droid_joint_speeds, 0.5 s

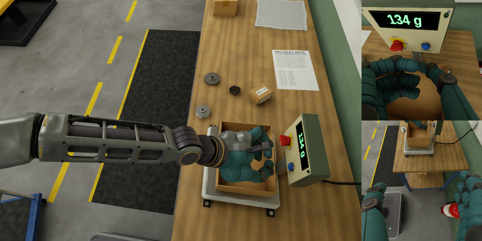R joints 54 5 -73 134 55 77 -74, 70 -589 1210, 75 -3 -67, -4 -100 1, 202, tips 0 -119 232, 37 116 235, 0 116 235, -37 116 235. L joints -25 82 30 69 -36 10 63, 655 -638 1058, 15 -76 -63, -99 -15 -7, 0, tips 0 0 232, 37 -18 173, 0 -17 174, -37 -18 173. Torso joints 232. Camera 422 -423 1740, 47 13 -87, 15 -99 -7

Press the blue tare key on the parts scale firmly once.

[0.00, 0.01, 0.00, 0.00, 0.00, 0.00, 0.00, 0.00, 0.000, 0.000, 0.000, 0.000, 0.000, 0.000, 0.000, 0.000, 0.000, 0.000, 0.000, 0.000, -0.03, 0.01, 0.00, -0.04, 0.01, 0.02, 0.01, 1.00, 0.000, 0.000, 0.000, 0.000, 0.000, 0.000, 0.000, 0.000, 0.000, 0.000, 0.000, 0.000, 0.000]
